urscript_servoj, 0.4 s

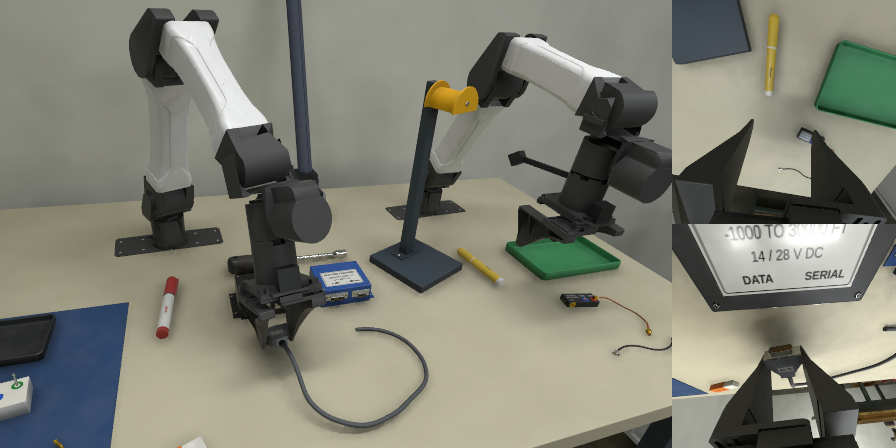R joints 20 13 113 30 97 14, 412 -179 26, 42 3 -91, -9 100 -1, 39. L joints 1 28 72 83 89 -1, 398 294 110, -6 -1 -100, 2 100 -1, 75. Camera 870 -305 464, -81 36 -47, 37 92 7
servoj([0.3570, 0.2280, 1.9719, 0.5261, 1.6885, 0.2442]) # right
rq_move(123) # right
servoj([0.0117, 0.4922, 1.2629, 1.4450, 1.5579, -0.0091]) # left
rq_move(0) # left

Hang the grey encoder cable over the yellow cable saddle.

servoj([0.3812, 0.1485, 1.9468, 0.5329, 1.6889, 0.1876]) # right
rq_move(157) # right
